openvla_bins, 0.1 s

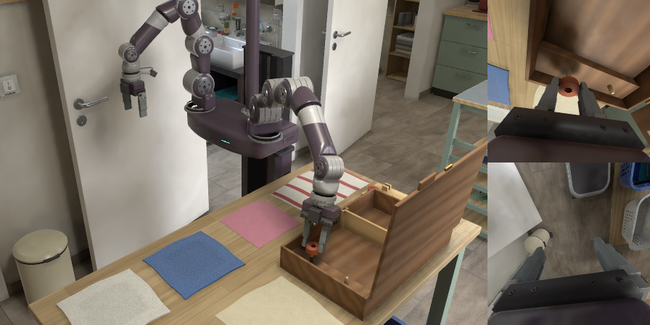R -419 -204 1892, 0 88 48, 70 34 -63, 94. L 196 227 1357, -14 95 26, 83 26 -50, 39. Base. Camera 953, 0 -88 -47

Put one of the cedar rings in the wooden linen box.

128 128 128 128 128 128 255 128 130 129 128 128 128 78 128 128 128
